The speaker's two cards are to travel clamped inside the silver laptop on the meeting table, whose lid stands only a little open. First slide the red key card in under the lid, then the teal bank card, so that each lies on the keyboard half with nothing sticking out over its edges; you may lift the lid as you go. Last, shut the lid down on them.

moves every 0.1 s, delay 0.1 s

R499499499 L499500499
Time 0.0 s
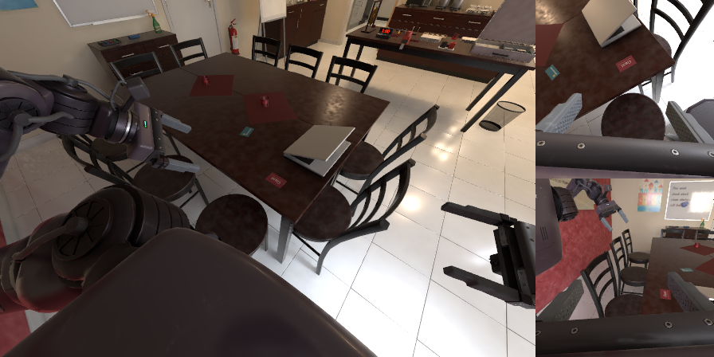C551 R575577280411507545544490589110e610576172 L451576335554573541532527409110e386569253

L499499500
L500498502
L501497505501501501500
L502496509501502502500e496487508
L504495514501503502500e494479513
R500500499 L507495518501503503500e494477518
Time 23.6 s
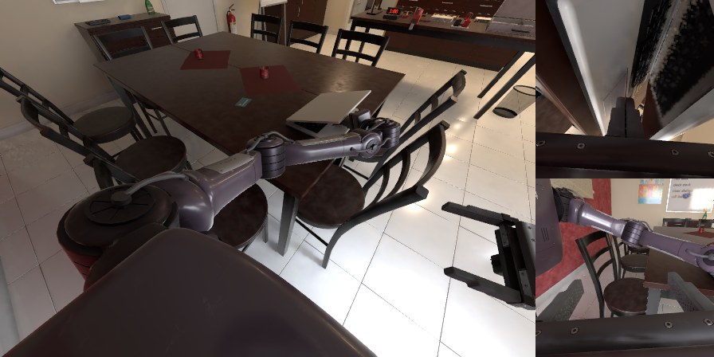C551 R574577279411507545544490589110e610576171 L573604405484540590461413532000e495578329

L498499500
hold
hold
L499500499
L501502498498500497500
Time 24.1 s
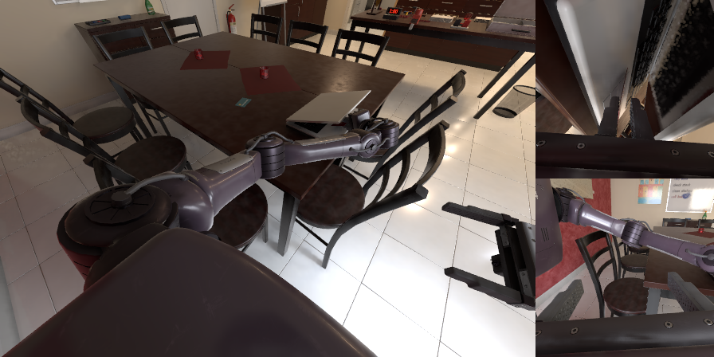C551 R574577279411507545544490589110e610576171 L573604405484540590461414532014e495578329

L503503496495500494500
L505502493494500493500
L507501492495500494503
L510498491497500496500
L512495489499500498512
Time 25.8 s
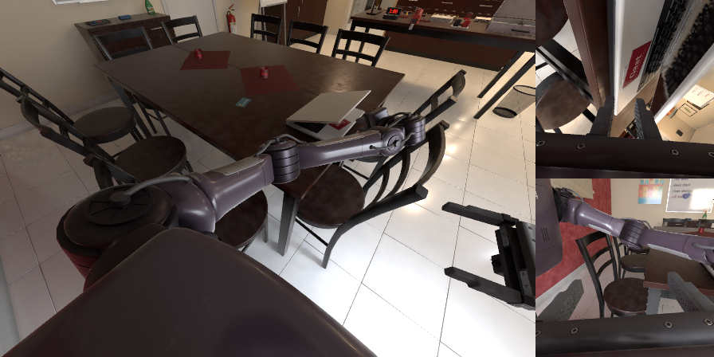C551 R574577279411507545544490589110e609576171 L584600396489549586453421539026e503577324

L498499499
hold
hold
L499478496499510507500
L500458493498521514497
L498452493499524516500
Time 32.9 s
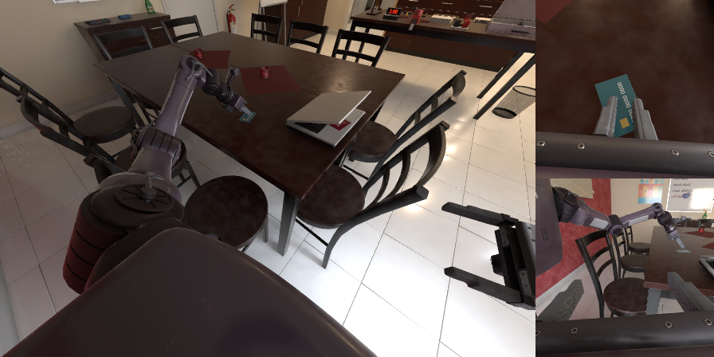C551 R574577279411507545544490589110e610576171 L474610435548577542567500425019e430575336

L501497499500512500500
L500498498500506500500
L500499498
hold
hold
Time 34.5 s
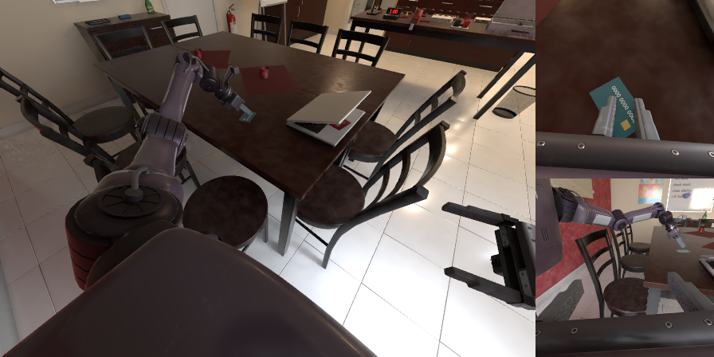C551 R574577279411507545544490589110e610576171 L475610435552577536557499418022e433570338

Le496496499
Le493492499
Le489489498
Le493489499
Le493488499
Le494490499
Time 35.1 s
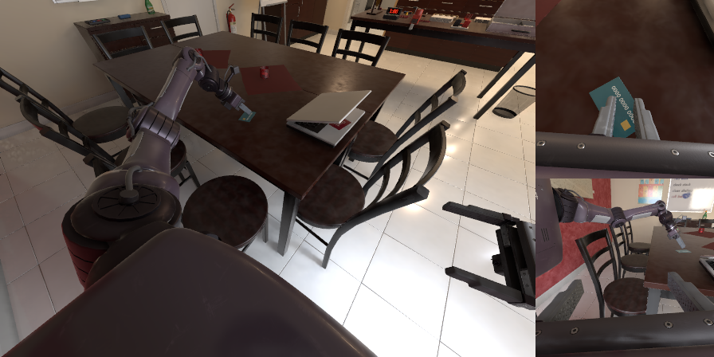C551 R574576279411507545544490589110e610576171 L475609435552577536557500418022e429565338

Le496491499
Le497491499
Le497491499
hold
Le498491499
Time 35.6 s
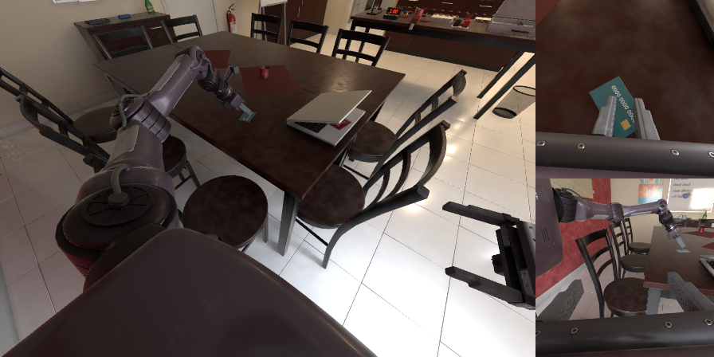C551 R574576279411507545544490589110e610576171 L475609435552577536557499418022e426560337

hold
Le498490499
hold
Le498490499
Re501500503
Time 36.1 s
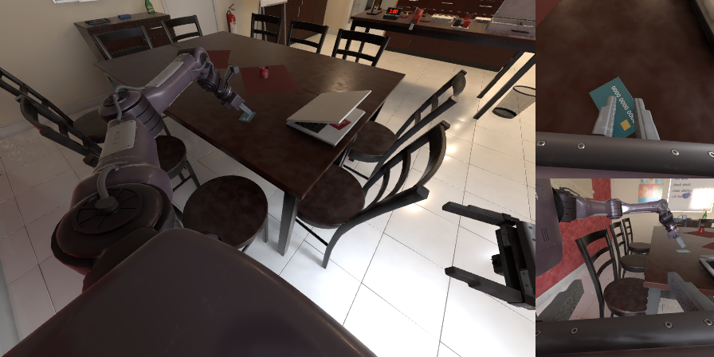C551 R574576279411507545544490589110e610576171 L475609435552577536557499418022e423554336

hold
hold
hold
hold
L500502504501500500503
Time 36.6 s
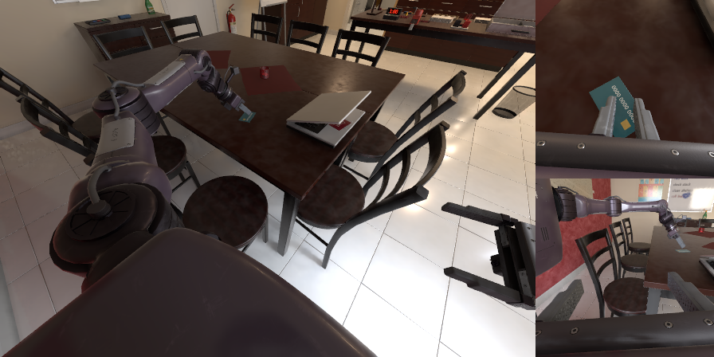C551 R574577279411507545544490589110e610576171 L475610435552577536557500418022e423554336

L500506509501500500507
L501508511
L500508510
L500508505
R499499500499501501492 L500508500
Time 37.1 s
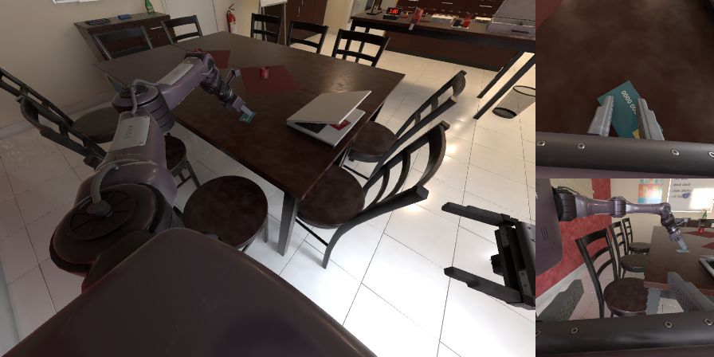C551 R574577279411507545544490589110e610576171 L475614440553577537557500418029e431555339

R494498506495505504500 L503505493500500500500
R489497513490509507483 L507503486
R487497517488511508500 L513503477499502501500
R488497518488511508475 L518503469499504501500
R488498517488511509500 L521503465500504500500
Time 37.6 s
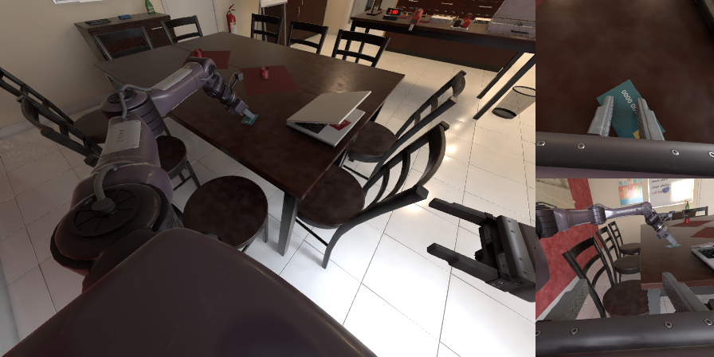C551 R569576288419506559559514580085e607583170 L482615430554576535555500416029e422556335

R488498517488512509492 L522503465499504500500
R488498517487512508500 L522503465499504501500
R489499517487511508491 L522503465499504501500
R489499517488511509500 L520503465499504500500
R489500518488511509492 L521503465500504500500
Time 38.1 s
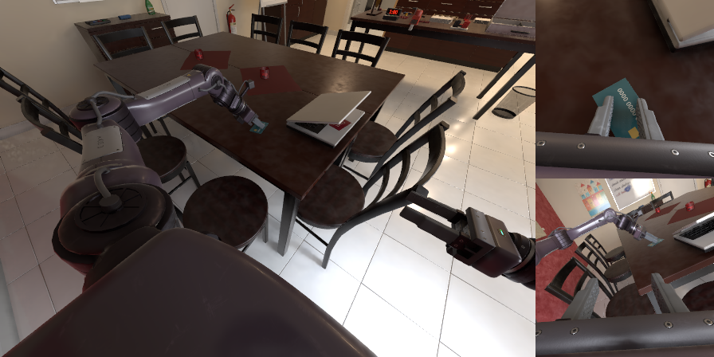C551 R562575298432509573569543558061e605590173 L493615413556576532549500413029e412556329

R489501518488511508500 L521503465499504501500
R490502518488511508494 L521503465499504501500
R491503517487511509500 L521503465499504501500
R490503517487512508495 L521503464499504501500
R490504518488512508500 L521503465500504501500
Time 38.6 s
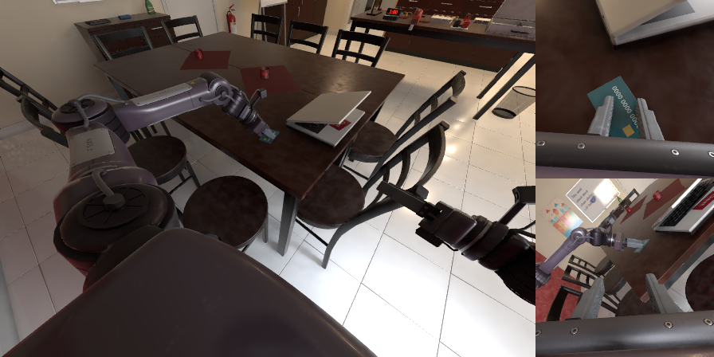C551 R556577309447519583570565530049e604595183 L505615395558577528543500410029e409555327

R491505519488511509494 L521503465500504500500
R492505519488511508500 L521503465499505500500
R492506519487511508494 L521503465499505501500
R492506519487511509500 L521503464500504501500
R492507519488511508495 L521503464500504501500
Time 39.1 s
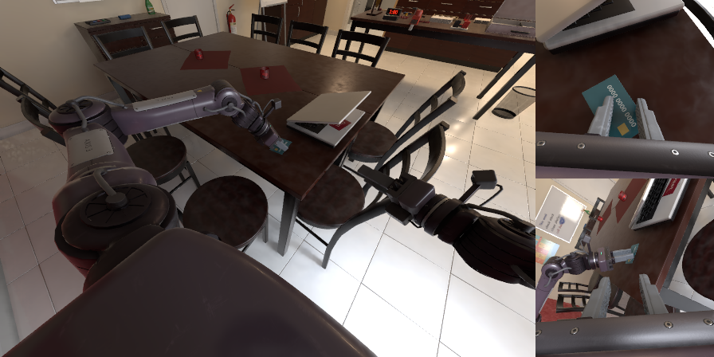C551 R552580319460530586562579501037e604598201 L515615379560576524537500407029e408556326

R492507518488511508500 L520503464499504501500
R492507518487512509494 L520503464499504501500
R492507518487511509500 L521503465500504500500
R492506517489510507500 L521503465500504500500
R495503510493507504500 L521503464499504501500
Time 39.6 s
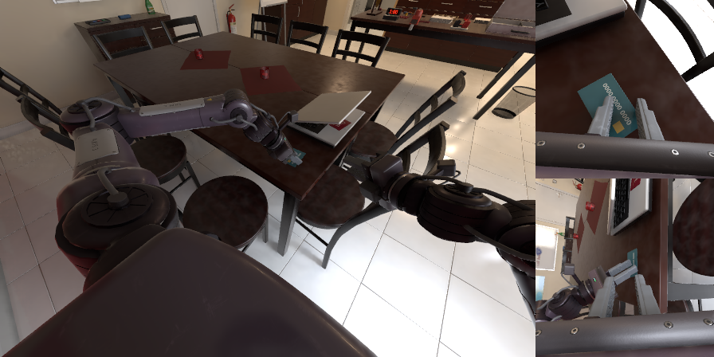C551 R547584331473546584545584469026e601596221 L528615359562576519530500404029e412557328

L521503464499504501500e515502511
L521503464500504501500
L520503466500504501500
L512503478
hold
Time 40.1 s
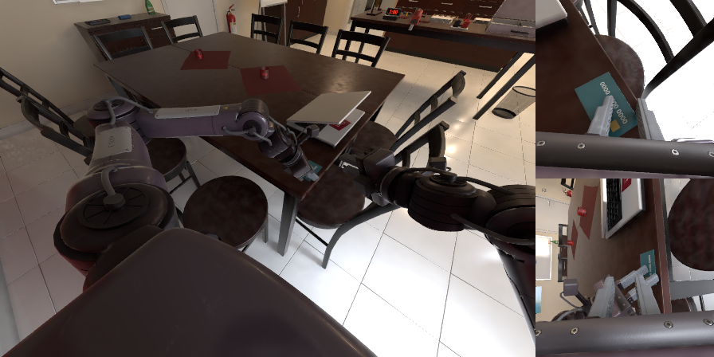C551 R547585331474547584544584467026e601595223 L536615346562577516524501403030e419559334

hold
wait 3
R500499498
R501499498
R501499498
hold
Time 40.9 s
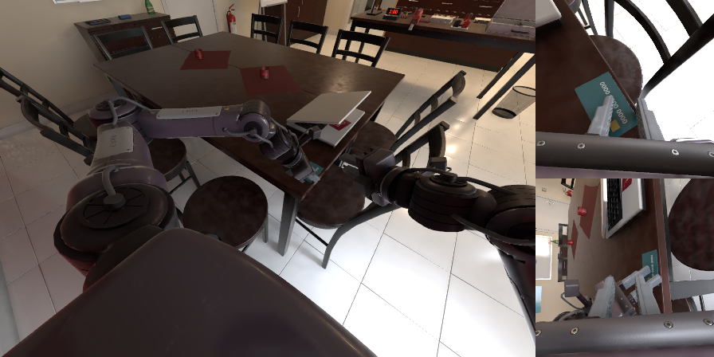C551 R547584330474547584544584467026e601595222 L537615345562577516524500403030e419559333

hold
hold
Re504496498
Re514483495
R500499499e521472492
Re521468492
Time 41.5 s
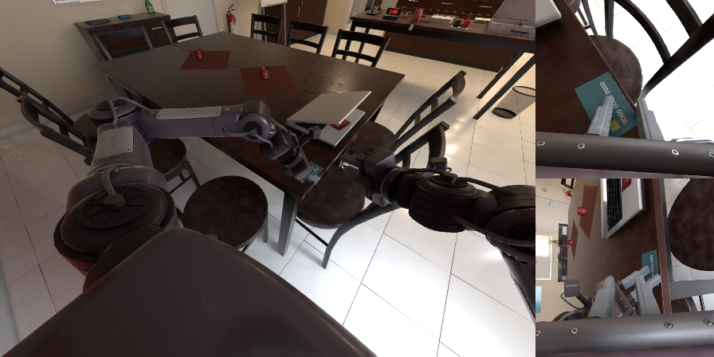C551 R547584331474547584544584467026e606588221 L537615345562577516524500403030e419559333

Re519468492
Re516467493
Re514466494
Re511467495
Re509466496
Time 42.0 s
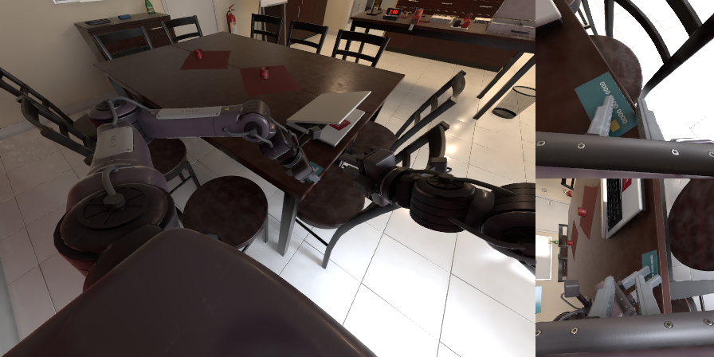C551 R547584331474547584544584467026e614569217 L537615345562577516524500403030e419559333

Re508467496
Re504469498
Re502467498
Re500467498
Re499469499
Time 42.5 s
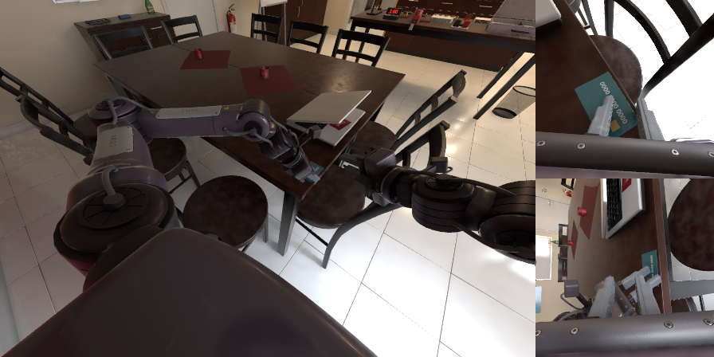C551 R547585331474547584544584467026e616551216 L536616345562577516524500403030e419559333

Re498478500
R500499499
hold
hold
L504503493
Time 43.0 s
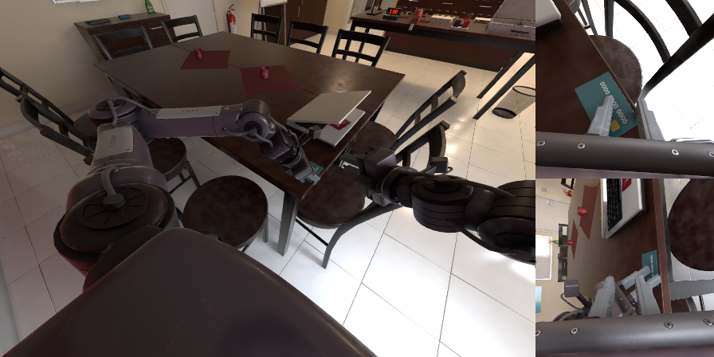C551 R547584330473547584544584467026e616544216 L536615345562577516524500403030e419559333

L508503489
L510503488
L510502489
L507497492
R500502500 L501490496
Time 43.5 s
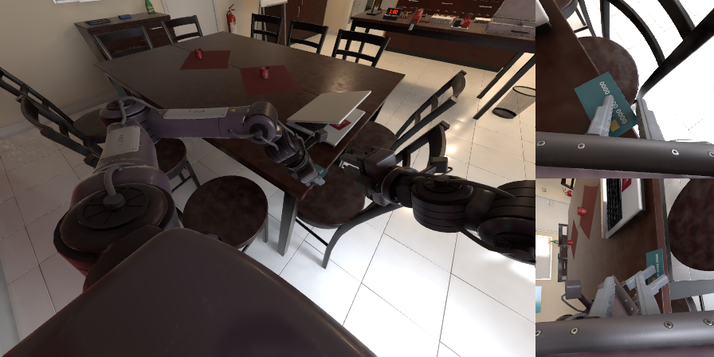C551 R547584331474547584544584467026e616544216 L541615341562577516524500403029e424560336

R498516504500501500500 L493477504
R496532508500503500500 L484469510500499500514
R496539511500503500500 L476470512500494500500
R497539511501503500500e496520516 L471473512500489500529
R497537508501503500500 L467474511500486500500
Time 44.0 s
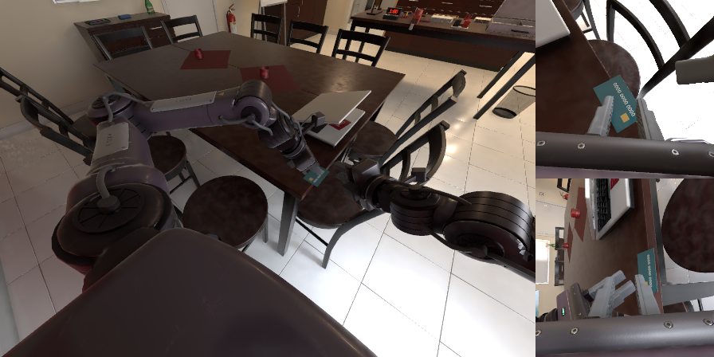C551 R546598335476547585543584465026e614553222 L533602345561577519530500405042e416555332

R497535506500502500500 L465474512500484500525
R497533504 L464475512500484500500
R498529501 L464476512500484500518
R499516499 L464476512500484500500
R500504499 L467477511500485501500
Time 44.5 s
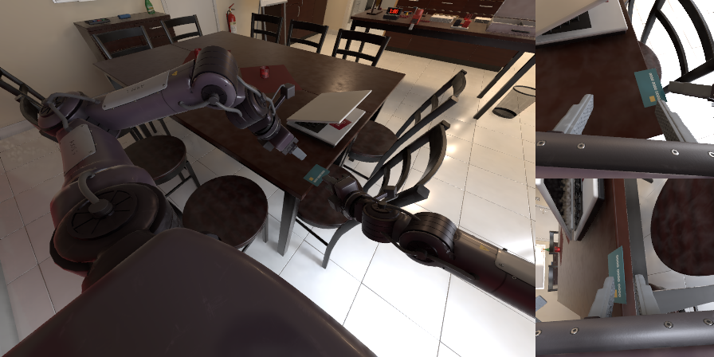C551 R544616338478547585542584464026e612562226 L513588353553577536557499418090e404551322

L480485506500491501500
L494495501
hold
hold
hold
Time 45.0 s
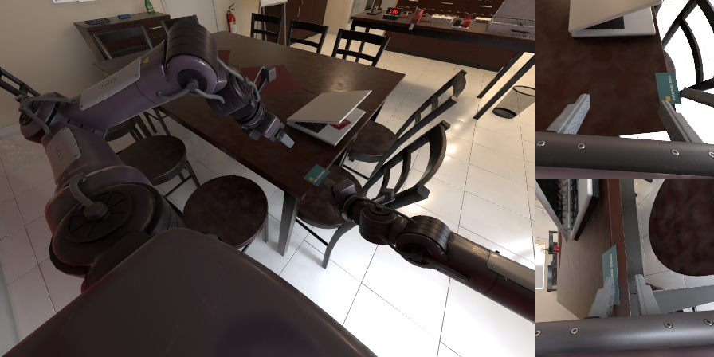C551 R544616338478547586542584465026e612562226 L506583355548577542566500425090e403551321

hold
R499499499
hold
hold
R500499499
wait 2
R496499505
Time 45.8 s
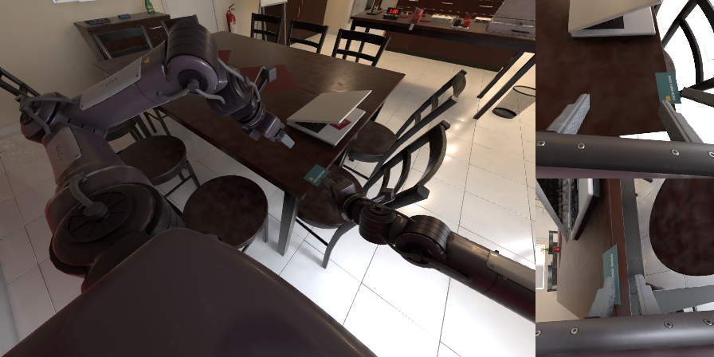C551 R544616338478547586542584465026e612562226 L506583355548577542566500425090e403551321

R492498511
R490498514e492498517
R491498513
R495494507
R498490502
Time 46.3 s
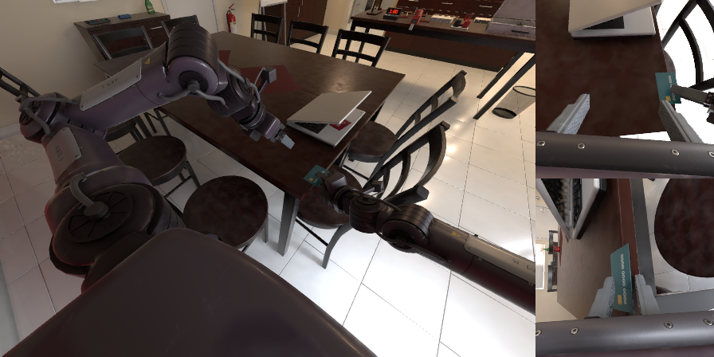C551 R540616344478547585542584464026e609562233 L506584355548577542566500425090e403551321

R500487500
R499488499
R499492499
hold
hold
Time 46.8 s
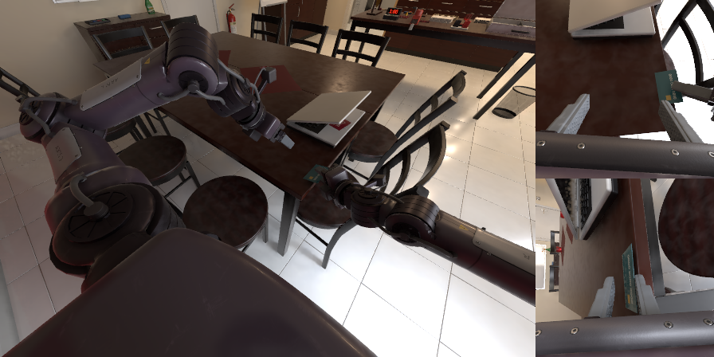C551 R539611345478547586542584465026e609560233 L506583355548577542566500425090e403551321

R500500499500500500474
hold
hold
hold
hold
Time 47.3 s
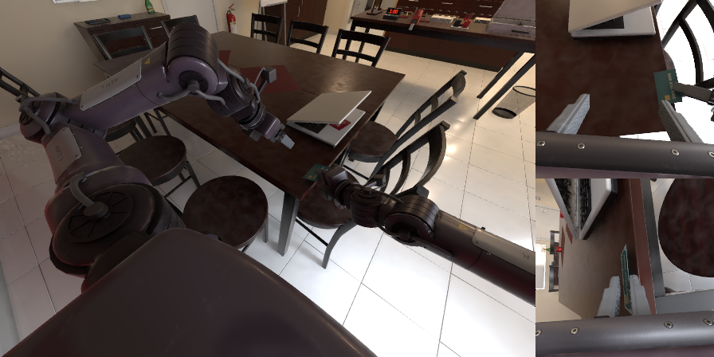C551 R539611345478547586542584465001e609560234 L506583355548577542566500425090e403551321

hold
R501500499500500500500
R497489502
R494477506
R497472514
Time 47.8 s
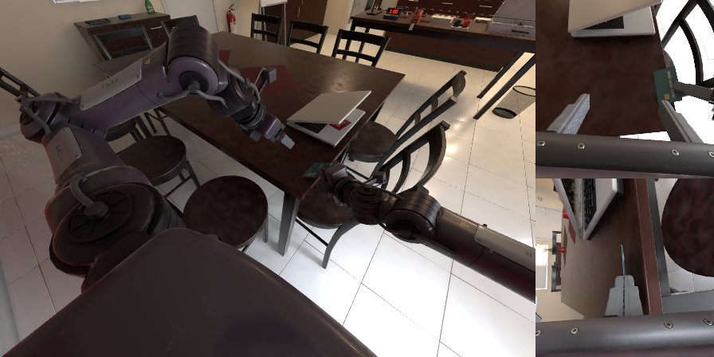C551 R538604348478547586541584465000e608558235 L506583355548577542566500425090e403551321

R506477522
R518487530e495492511
R528495534501499501500e494496509
R532499536e492499511
R532500536
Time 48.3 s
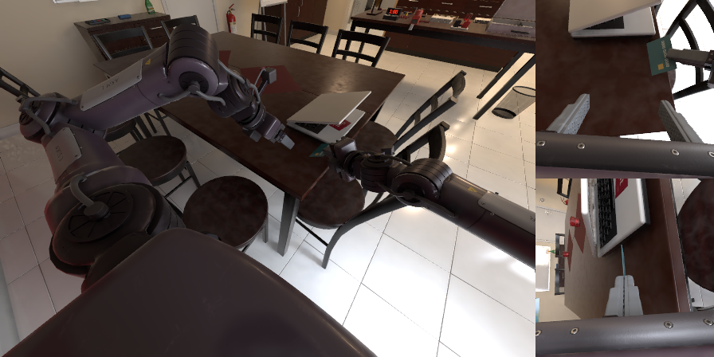C551 R548600364477546586541584466000e605555241 L506584355548577542566500425090e403551321

R531499536
R531499536
R531499536
R529500532
R518500519
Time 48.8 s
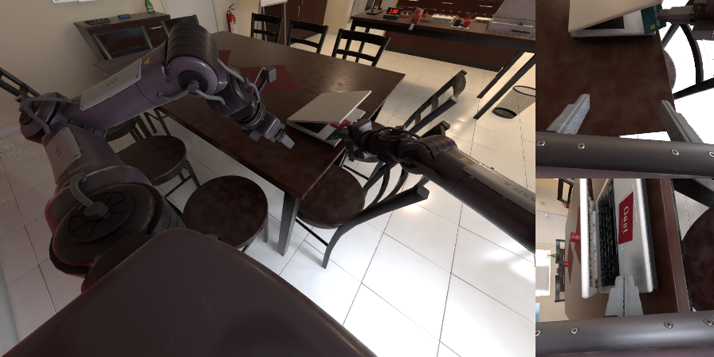C551 R567600386477546586541584466000e596556251 L506583355548577542566500425090e403551321

R506499505
hold
hold
R492503506
R485507512
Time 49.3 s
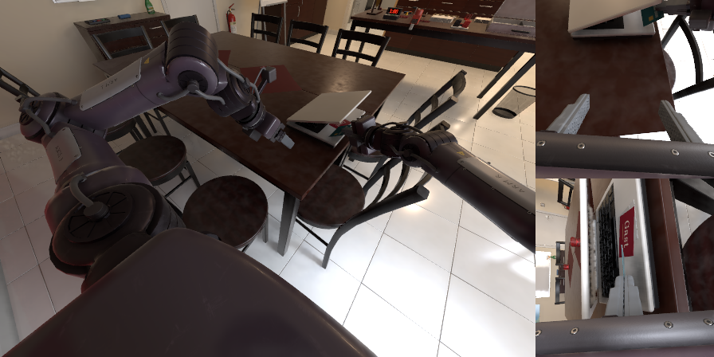C551 R566601388477546586541585466000e593557253 L506583355548577542566500425090e403551321

R485508511
R492505507501500500514
R497503502
hold
R500499498500500500500
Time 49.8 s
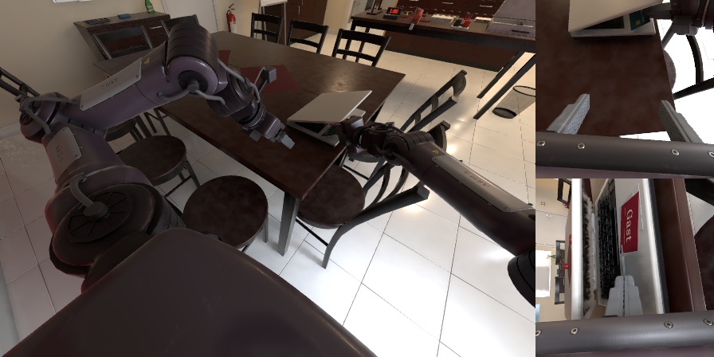C551 R561604391477545586541585467000e588559257 L506583355548577542566500425090e403551321

hold
hold
R500499498
R502501497
R505504495
R508503493
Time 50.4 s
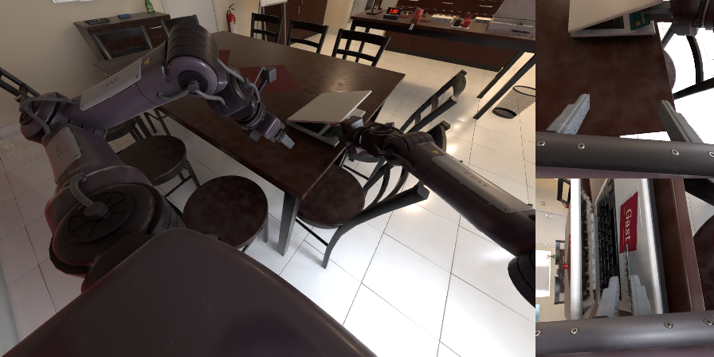C551 R562605391477545586541585466014e589560256 L506583355548577542566500425090e403551321

R509500491500500500503
R510497489
R513494488499500499512
R516489486498500498500e510486493
R517485484497500497500e511483491 Le501499501
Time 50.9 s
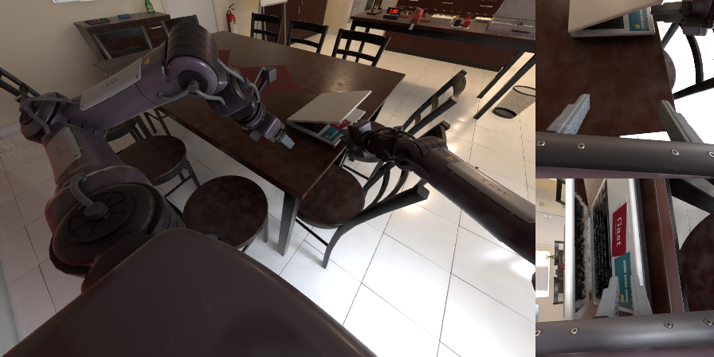C551 R569604385478547585542583465024e595557251 L506584355548577542566500425090e403551320

R511490489
L500499499500499500500
R500498499
L500499499
hold
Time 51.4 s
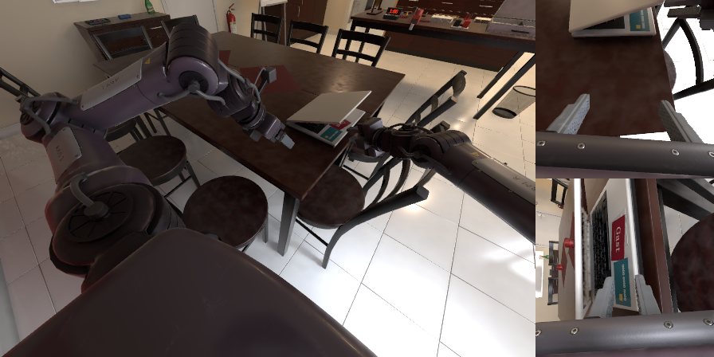C551 R572601383478549584544582463026e598554249 L506584355548577542567500425090e403551321

hold
hold
R500478499498500496486
R499456499495500493474
R493450503494500493500
R486460508494500494500
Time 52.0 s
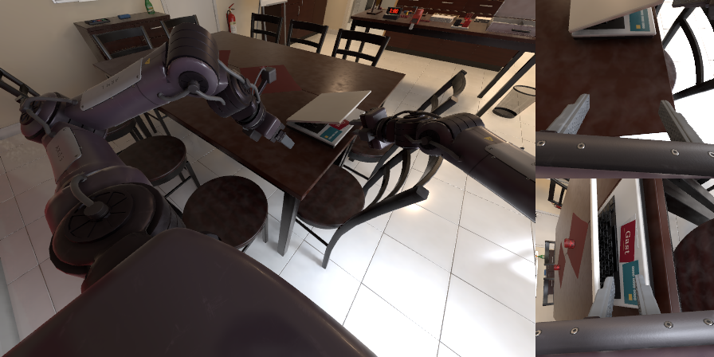C551 R571588383482554582549577460024e594543252 L506584355548577542567500425090e403551321

R478479517
R472498522499500499500
R475512519
R484517512
R495521503
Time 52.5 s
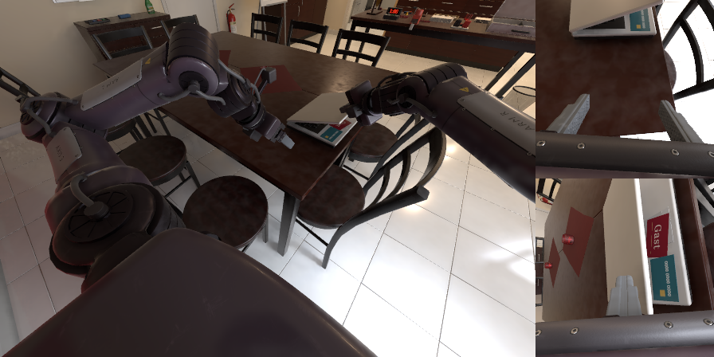C551 R559584393484559579553573456000e579542262 L506584355548577542567500425090e404551321

R502524496
R506525493
R507532493
R505531494
R504530495
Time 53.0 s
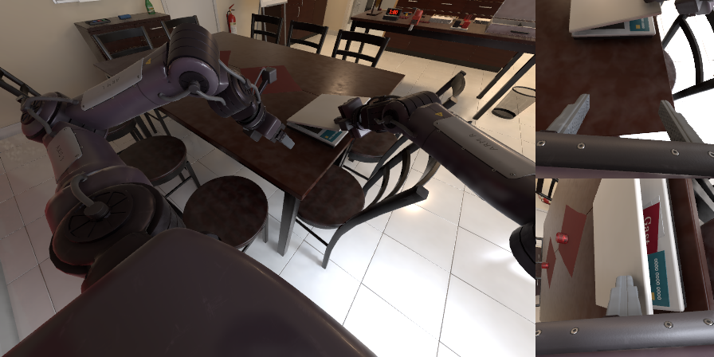C551 R561598392484558580552574457000e582550262 L506584355548577542567500425090e404551322

R502526497
R501521497e497507504
R501512498
hold
R501507498
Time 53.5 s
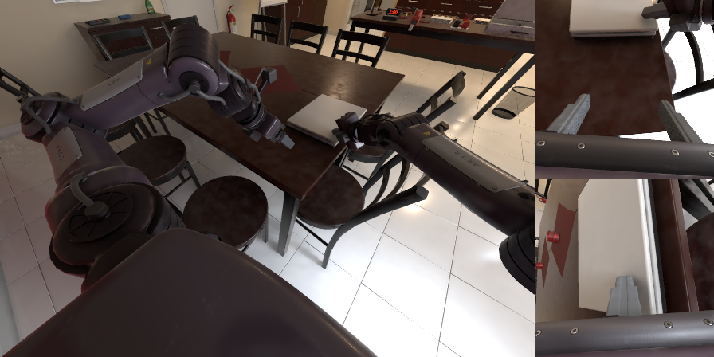C551 R561605392484557580552574457000e583553262 L506584355548577542567500425090e404551322

hold
R501505498
R501493498
R500479495499500499524
R499467485
R499462472500500500540
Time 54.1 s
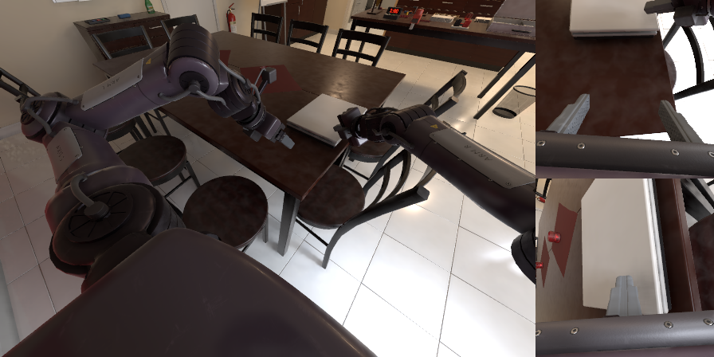C551 R561597389485558580553573457000e586547259 L506584355548577542567500425090e403551321

R499463464500500500540
R498466460500500500540
R498467458500500500540e524479471
R498469461500499500540
R499481475499499500540
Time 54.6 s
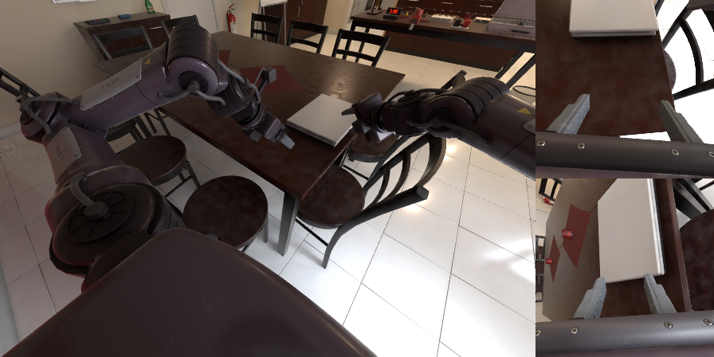C551 R560577367485558580553573457071e600536243 L506583355548577542567500425090e403551321

R500494491499500501526
hold
R500500500500500500500
hold
hold
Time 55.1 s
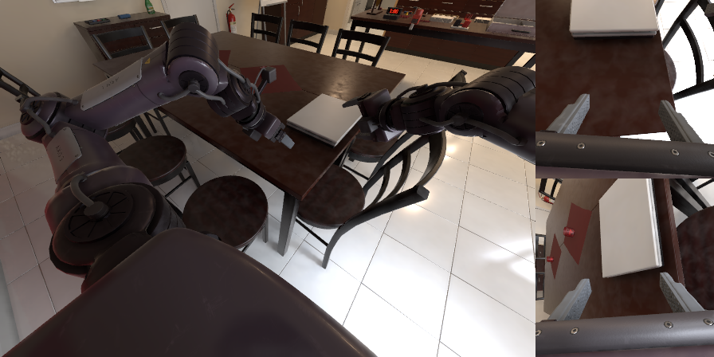C551 R560577366484559579553573456090e601535242 L506583355548577542567500425090e403551321

hold
hold
hold
hold
hold
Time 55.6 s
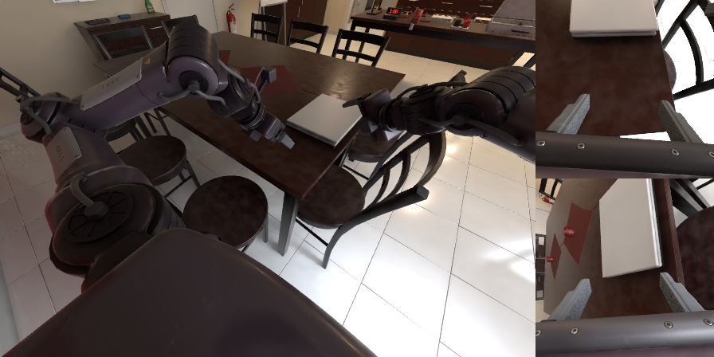C551 R560577367484559579553573456090e601535242 L506583355548577542567500425090e403551321

hold
hold
hold
hold
hold
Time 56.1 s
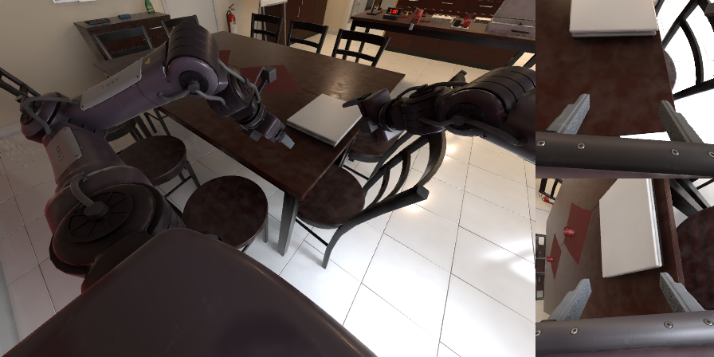C551 R560577367484559579553573456090e601535242 L506583355548577542567500425090e403551321

done
